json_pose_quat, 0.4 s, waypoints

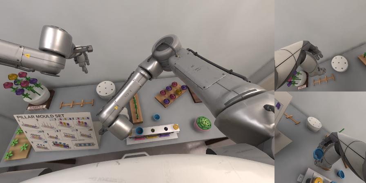R 374 65 142, 0 2 -100, 100 2 0, 39, tips 14 22 134, 26 77 136, 7 77 135, -12 47 60. L 584 211 382, 0 0 -100, -98 -17 0, 40, tips 14 -23 134, 25 -79 136, 6 -79 135, -11 -43 71. Base. Head -6 55. Camera 127 -5 784, 56 -6 -82, -11 -99 0
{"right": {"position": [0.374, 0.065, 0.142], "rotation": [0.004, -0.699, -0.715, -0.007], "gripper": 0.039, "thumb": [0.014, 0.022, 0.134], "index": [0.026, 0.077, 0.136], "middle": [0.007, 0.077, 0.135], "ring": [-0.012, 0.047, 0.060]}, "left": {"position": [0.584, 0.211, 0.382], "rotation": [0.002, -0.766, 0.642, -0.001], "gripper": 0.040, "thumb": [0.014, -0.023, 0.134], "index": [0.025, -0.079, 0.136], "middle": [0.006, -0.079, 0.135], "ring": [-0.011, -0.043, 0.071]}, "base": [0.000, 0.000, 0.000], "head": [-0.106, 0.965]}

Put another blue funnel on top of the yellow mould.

{"right": {"position": [0.344, -0.013, 0.179], "rotation": [0.000, -0.841, -0.541, -0.003], "gripper": 0.024, "thumb": [0.015, 0.035, 0.132], "index": [0.025, 0.070, 0.135], "middle": [0.007, 0.072, 0.134], "ring": [-0.011, 0.046, 0.060]}, "left": {"position": [0.584, 0.212, 0.382]}}
